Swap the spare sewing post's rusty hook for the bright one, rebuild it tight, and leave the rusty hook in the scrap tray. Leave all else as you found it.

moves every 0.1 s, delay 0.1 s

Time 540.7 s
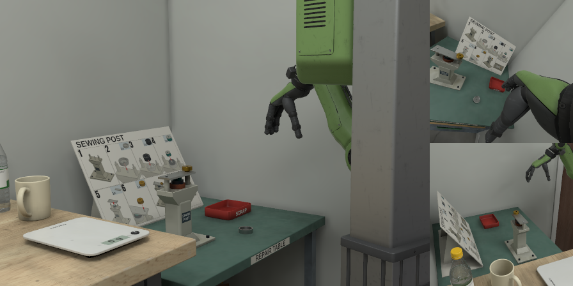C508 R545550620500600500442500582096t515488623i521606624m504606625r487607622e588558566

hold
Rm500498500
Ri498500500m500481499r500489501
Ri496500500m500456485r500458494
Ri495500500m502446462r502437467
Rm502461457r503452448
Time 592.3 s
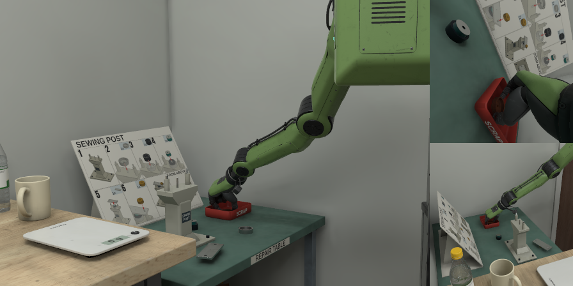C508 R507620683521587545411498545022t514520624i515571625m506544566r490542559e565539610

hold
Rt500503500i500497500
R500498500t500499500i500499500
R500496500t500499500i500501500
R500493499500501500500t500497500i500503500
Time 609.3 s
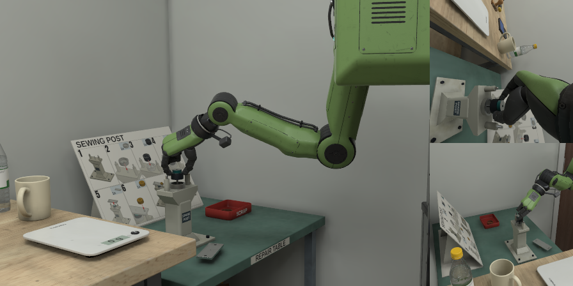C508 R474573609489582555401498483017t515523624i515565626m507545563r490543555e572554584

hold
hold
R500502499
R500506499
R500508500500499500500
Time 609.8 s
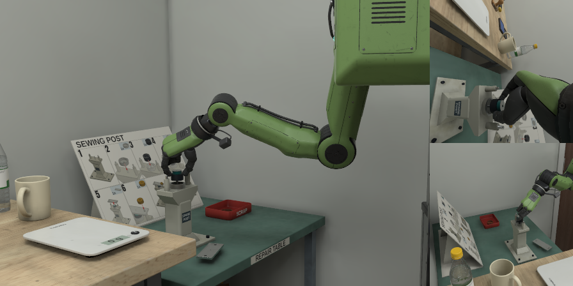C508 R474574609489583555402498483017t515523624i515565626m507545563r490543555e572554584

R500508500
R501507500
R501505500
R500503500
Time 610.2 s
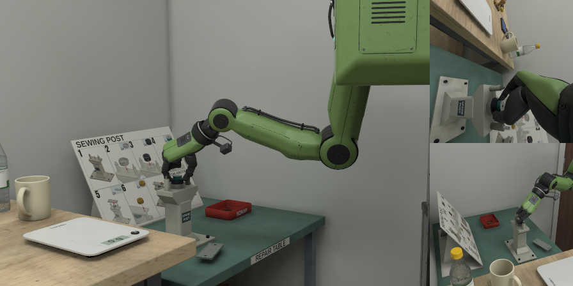C508 R474578609488583555402498482017t515523624i515565626m507545563r490543555e573555583

R500502499
R500501499
hold
hold
Rt500506499i501494499
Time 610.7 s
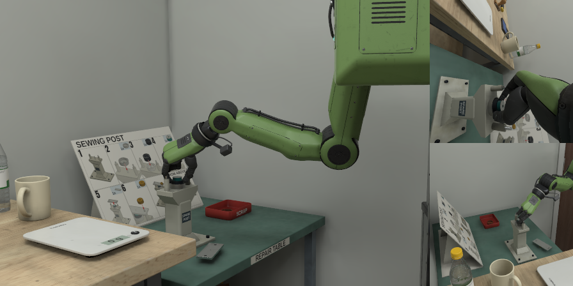C508 R474578609488583555402498482017t515523624i515565626m507545563r490543555e573555583

R500499500t500499500i500499500
R500497500t500498500i500501500
R500493500t500497500i500502500
R500486500500501500500t500497500i500504500
R500480500t500493500i500510500m500500502r500499502
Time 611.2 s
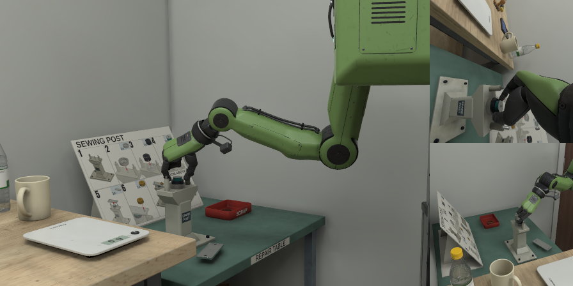C508 R474576609488583555402498482021t515521624i515567626m507545563r490543555e573555583

R500478500500502500500i500511499m500499507r500498506
R499479500500502500500t500497500i500507499m500498507r500498508
R499487500m499499507r500498506
R500495500m499500505r500499504
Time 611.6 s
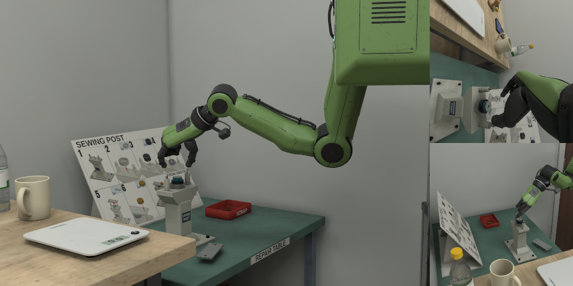C508 R474567609489583556401498485031t515515624i515578625m507543570r490541562e570554585

hold
Rm500500502r500500502
hold
Rt500497500i501504501m500500504
Rt500489502i503513502m499504522
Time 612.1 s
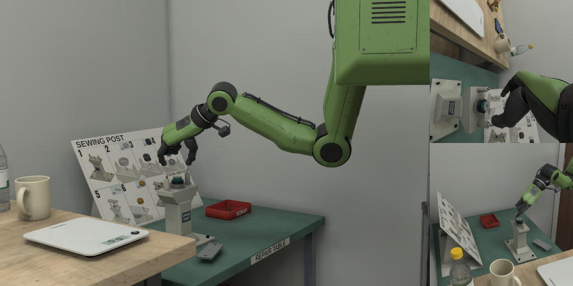C508 R474567609490582556401498485031t515515624i515579625m506543574r490540566e570554585

Rt500480501i505518501m499527543
Rt501478498i505520498m500552543
Rt501485497i503514497m501551525
Ri504508498m501536506
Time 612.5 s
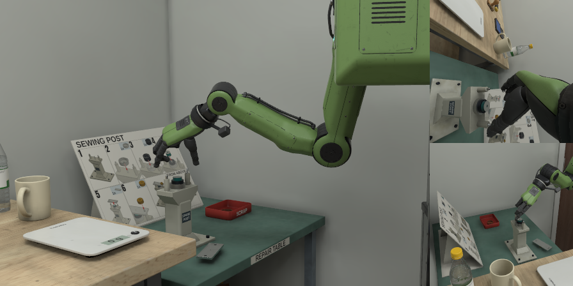C508 R474567609490582556401498485084t515493624i520601625m505582624r490540566e570554585

Rm501516500
Ri502500500
hold
R501499499t500508501i500496501m500496500
R504494496497503499500t500516501i500488501m500488500
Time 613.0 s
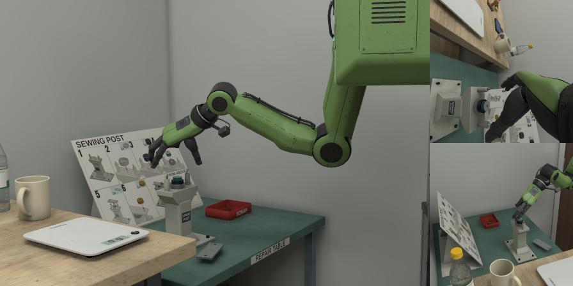C508 R474567609490582556401498485096t515488623i524605624m506606625r490540566e570554585

R509492491494506499500t500514501i500485501m500488500
R517501483491507499500t499512500i500488500m500489500
R524515477489507499500t499505500i500489500m500488500
R526525476487507500500t500506500i500496500m500494500
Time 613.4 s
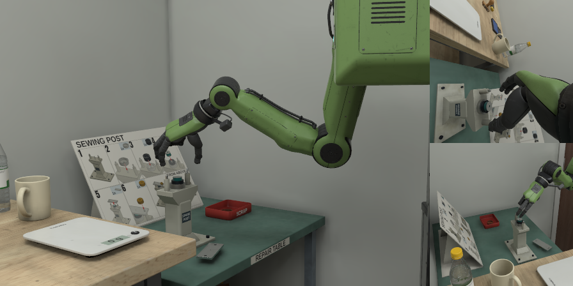C508 R478566605494587549400498492072t515505625i523590626m506592625r490540566e571554584

R525532477487509500500i500496500m500495500
R520538482487510500500t500503500i500499500m500499500
R514541486487510500500t500507500i500497500m500497500r500501498
R511541489488511501500t500501500i500499500m500499500r500501500
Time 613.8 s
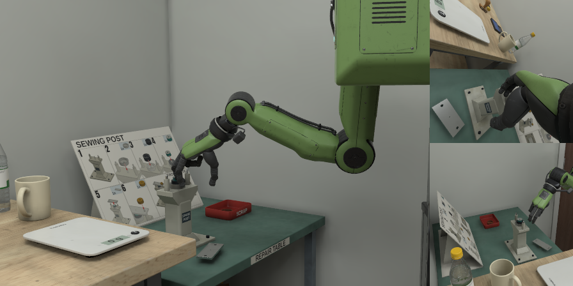C508 R489579595499595532400497505059t515510625i523584626m506585626r490540566e582556577

R510540491488511502500t500505500i500497500m500496500r500500499
R509540493488512503500t500497500i501500500m500499500r500499501
R508540493489511503500i500501500
R507538494492507502500m500501500r500500501
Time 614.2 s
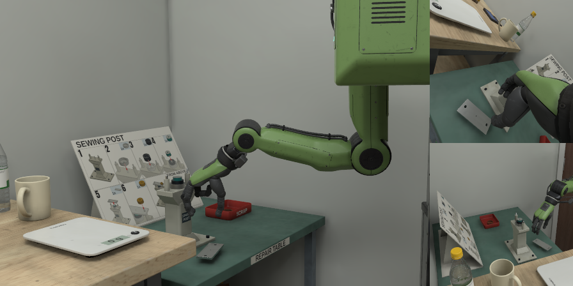C508 R493597590500599514403497523052t515514625i524581626m506582626r490540565e590557573

R505533496495504501500
R503521498
R501510499
hold
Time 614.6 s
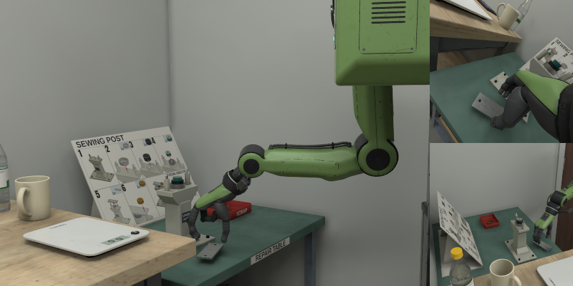C508 R495611588499600505405497530057t515511625i523583626m506582626r490540566e592557570

R500501500
R500500500
hold
R500501500t500504500i500496500m500495500
R500509500t500505500i500495500
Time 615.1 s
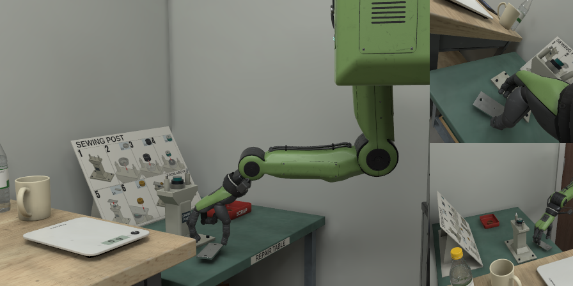C508 R495612588499600505405497530057t515511625i523583626m506582626r490540566e592557570

R500516500500499500500t500505500i500495500m500495500
R500516500t500504500i500495500m500494500
R500512500t500504500i500495500m500494500
Rt500504500i500494500m500494500
